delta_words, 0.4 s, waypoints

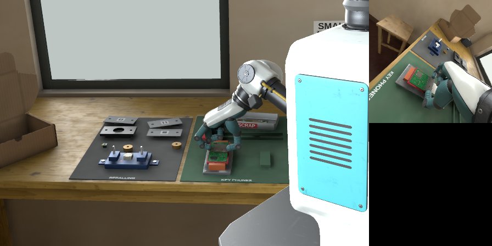R 57 613 1261, -3 100 1, -99 -3 13, 22, tips 16 20 107, 17 72 107, 6 44 64, -10 41 58, -21 41 53. Base. Camera 1429, -2 39 92, 100 5 0

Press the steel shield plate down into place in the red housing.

R right 0 tipright 2 close 14t500502499i500496499m500501500r499501499l500501499 B500500500
